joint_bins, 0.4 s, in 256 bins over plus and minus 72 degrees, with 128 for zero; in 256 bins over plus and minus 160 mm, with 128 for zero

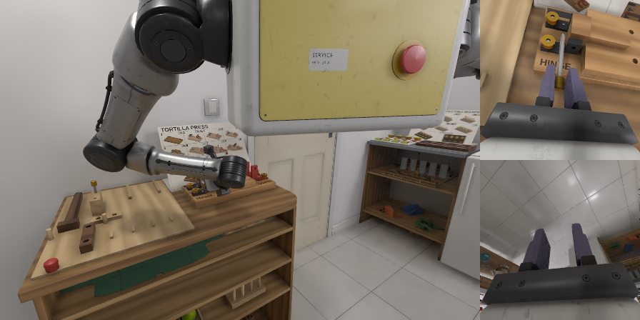R joints 78 79 -81 125 -94 88 140, 391 -381 278, 1 0 -100, 100 -6 1, 35. L joints 47 38 -110 130 -19 -115 -63, 343 184 98, 81 33 -49, 38 -93 0, 17. Torso joints 472. Base. Camera -349 197 367, 95 -15 -26, -16 -99 -2

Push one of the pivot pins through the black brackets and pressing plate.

128 128 128 128 128 128 128 95 119 123 136 124 118 128 119 0 128 128 128 128
